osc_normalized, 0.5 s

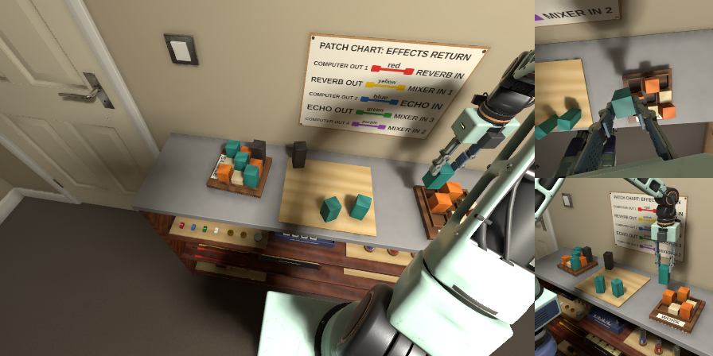R 505 -269 1018, -1 1 -100, 18 -98 -1, 39. Base. Camera -8 147 1569, 58 10 -81, 16 -99 0

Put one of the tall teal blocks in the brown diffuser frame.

[0.092, -0.670, 0.070, 0.007, 0.003, -0.173, 0.57, 0.000, 0.000, 0.000]
